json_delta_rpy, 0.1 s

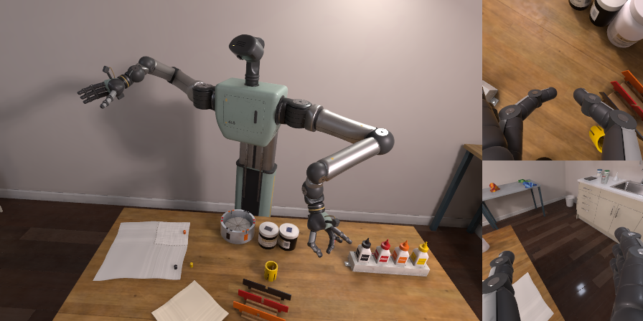R 438 -558 608, 92 -22 -34, -22 -97 3, 126, tips 0 -75 145, 23 74 147, 0 74 147, -23 74 147. L 447 476 220, 34 40 -85, 76 -65 -1, 21, tips 0 24 144, 23 -101 130, 0 -15 144, -23 -97 134. Base. Camera 1278 462 1007, -81 -33 -49, -40 92 5

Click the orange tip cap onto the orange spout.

{"left": {"position": {"x": 7.8, "y": -25.2, "z": 0.3}, "rotation": {"roll": 0.1, "pitch": 0.0, "yaw": -3.3}, "grip": 0.24}}
